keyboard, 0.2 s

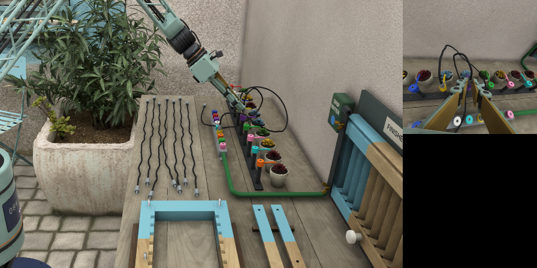R 178 615 1481, 70 70 -13, -13 -5 -99, 14. Base. Camera 756, 2 45 89, 100 -5 0

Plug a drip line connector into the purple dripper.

> f6 x14
